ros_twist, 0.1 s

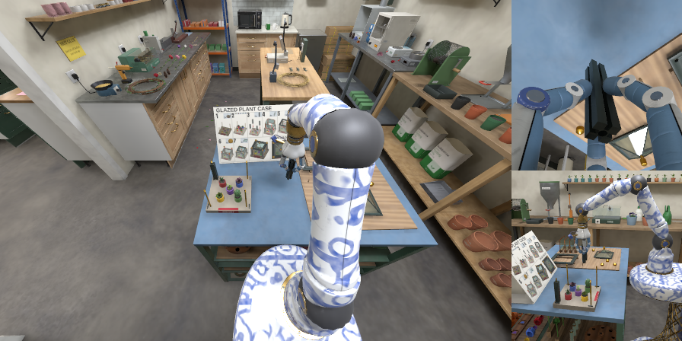R 515 0 1060, 1 -5 -100, 38 -92 5, 16, tips 0 -14 146, 15 7 147, -16 8 147. Base. Head 0 49. Camera 18 151 1605, 66 0 -75, 0 -100 0

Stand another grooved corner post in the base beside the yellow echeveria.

twist: {linear: {x: -0.069, y: 0.209, z: 0.051}, angular: {x: 0.02, y: 0.03, z: 0.76}}
gripper: {position: 0.001}
thumb: {thumb_x: 0.000, thumb_y: 0.000, thumb_z: 0.000}
index: {index_x: 0.000, index_y: 0.000, index_z: 0.000}
middle: {middle_x: 0.000, middle_y: 0.000, middle_z: 0.000}
cmd_vel: {linear: {x: 0.000, y: 0.000}, angular: {z: 0.00}}
head: {pan: 0.00, tilt: 0.00}
